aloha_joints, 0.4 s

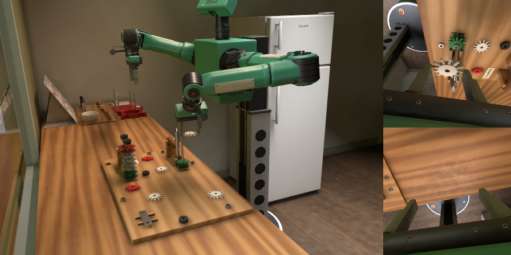R joints 107 32 -90 111 -73 94 -101, 493 -86 310, 0 0 -100, 0 -100 0, 110. L joints 55 98 -60 116 -62 79 -81, 391 456 187, -6 -44 -89, 99 -10 -2, 55. Torso joints 685. Base. Camera 768 1620 580, -30 -91 -30, -94 32 -4
[0.964, 1.703, -1.050, 2.019, -1.077, 1.385, -1.407, 0.50, 1.874, 0.563, -1.564, 1.937, -1.271, 1.636, -1.757, 1.00, 0.685, 0.000, 0.000, 0.000]

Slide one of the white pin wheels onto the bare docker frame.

[0.969, 1.640, -1.004, 2.095, -1.126, 1.312, -1.114, 0.41, 1.875, 0.563, -1.564, 1.938, -1.271, 1.636, -1.756, 1.00, 0.685, 0.000, 0.000, 0.000]
